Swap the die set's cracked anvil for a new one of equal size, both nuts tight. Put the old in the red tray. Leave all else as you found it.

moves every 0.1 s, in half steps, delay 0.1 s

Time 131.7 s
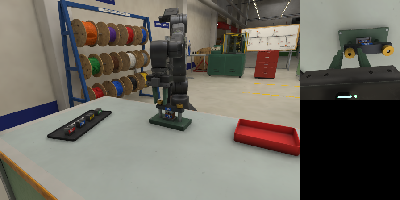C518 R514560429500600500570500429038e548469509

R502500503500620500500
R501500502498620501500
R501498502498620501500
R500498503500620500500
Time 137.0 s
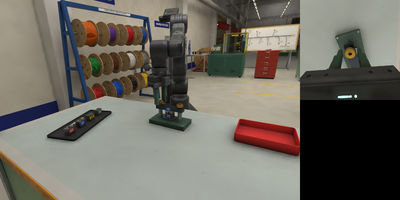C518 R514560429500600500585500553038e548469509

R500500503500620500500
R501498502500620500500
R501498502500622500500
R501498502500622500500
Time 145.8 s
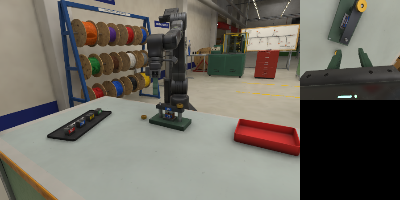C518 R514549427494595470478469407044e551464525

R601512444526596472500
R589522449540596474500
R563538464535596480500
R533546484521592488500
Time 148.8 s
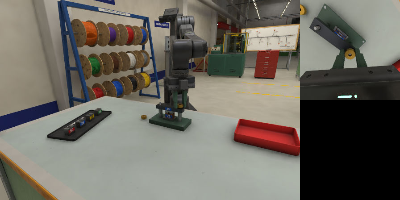C518 R534561416499600500591500542027e554472501

R503496498499380498500
R504496499500380497500
R504496499500380497500
R504496499500380500500
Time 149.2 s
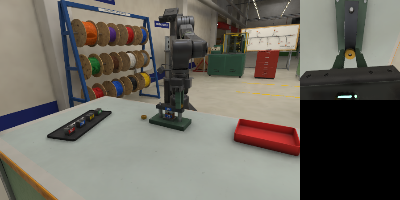C518 R534561416500600500524500597027e554472501

R504496499500380500500
R506496501502378499500
R506496501502378499500
R506496501502380499500
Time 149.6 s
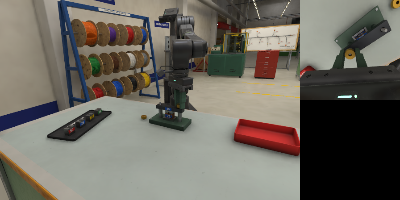C518 R534561416499600500439500579027e554472501

R504496502502388499500
R504496502500430500500
R504498502500474500511
hold
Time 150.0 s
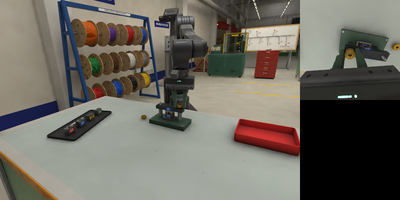C518 R534560416499600500404499527027e554472501

hold
hold
hold
hold
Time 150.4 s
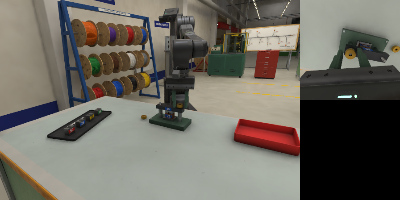C518 R535560416500600500403499526038e554472501

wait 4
R498498501
hold
R500498503
hold
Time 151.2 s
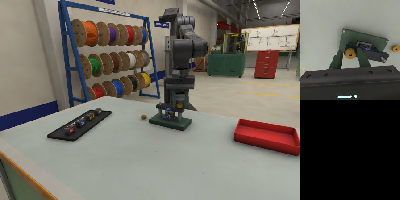C518 R534560416500600500404499526038e554472501

hold
R501500502500550500500
R501500502500600500500
R500498503500620500500
R500498503498620501500
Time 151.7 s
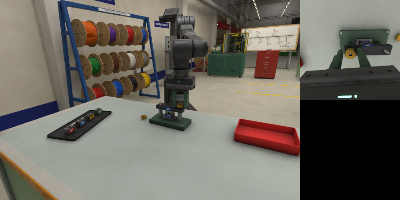C518 R534561416500600501426499567038e554472501

R501498502498620501500
R501498502500620500500
R500498503500620500500
R500498503500620500500
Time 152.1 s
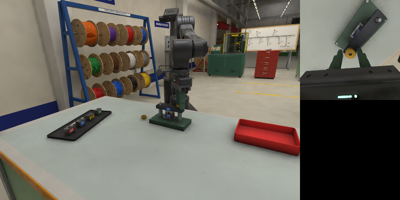C518 R534560416500600500506500600038e554472501

R501498502500622500500
R501498502500622500500
R501500502500620500500
R500500503500620500500
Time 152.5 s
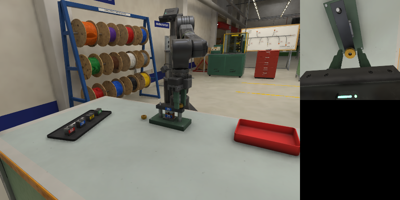C518 R534560416500600500582500557038e554472501

R500498503500620500500
R501498502500620500500
R501498502500620500500
R501498502501622502500
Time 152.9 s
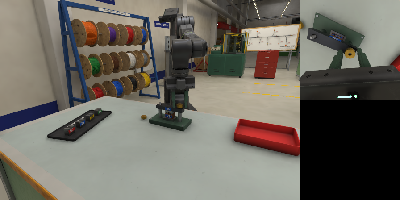C518 R534560416500600500596500472038e554472501

R500498503501622502500
R501500502498620501500
R500500503498620501500
R500498503500620500500
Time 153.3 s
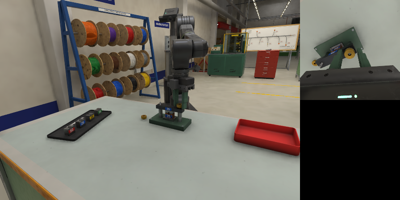C518 R534560416500600500538500407038e554472501

R501498502500620500500
R501498502498612501462
R501498502498572501500
hold
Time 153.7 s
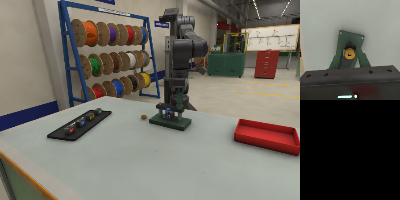C518 R534560416499600500457500410038e554472501

hold
hold
R498500501500500500500
hold
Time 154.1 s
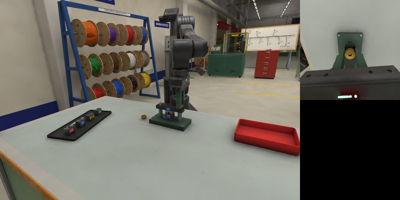C518 R534560416500600500453500412027e554472501

hold
R498498501500492500500
R498498501500450500500
R498498501500406500500
R498498501500384500500
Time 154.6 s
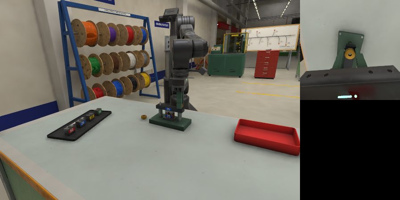C518 R534560416500600500486500401027e554472501

R500498500500378500500
R500498500502376499500
R500498500502378499500
R499498498500378500500
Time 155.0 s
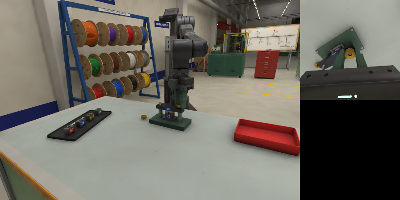C518 R534560416500600500568500427027e554472501

R499498498500378500500
R499498498500376500500
R500498497500376500500
R500498497499378498500
